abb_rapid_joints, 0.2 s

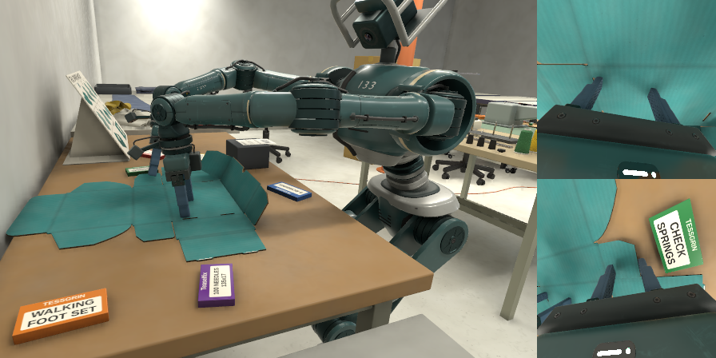R joints 101 27 -114 67 -69 58 -146, 629 -150 26, 24 24 -94, 4 -97 -24, 41. L joints 93 11 -100 55 -78 91 -147, 559 80 16, -12 2 -99, -19 -98 0, 80. Torso joints 237. Base. Camera 619 817 319, -31 -90 -31, -95 31 4
T_ROB_R: MoveAbsJ [101.4,27.0,-114.0,66.6,-69.3,57.7,-146.3], vmax, fine, tool0;
T_ROB_R: g_MoveTo 41.3;
T_ROB_L: MoveAbsJ [93.3,11.0,-99.6,55.4,-78.1,90.5,-147.5], vmax, fine, tool0;
T_ROB_L: g_MoveTo 79.8;
Set_torso [237.0];
Set_base [0.0,0.0,0.0];

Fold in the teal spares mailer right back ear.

T_ROB_R: MoveAbsJ [100.1,24.6,-110.4,59.5,-63.3,64.1,-150.7], vmax, fine, tool0;
T_ROB_R: g_MoveTo 40.2;
T_ROB_L: MoveAbsJ [91.5,10.8,-99.9,54.2,-78.1,89.4,-149.1], vmax, fine, tool0;
T_ROB_L: g_MoveTo 80.0;
Set_torso [236.0];
Set_base [0.0,-0.1,0.0];
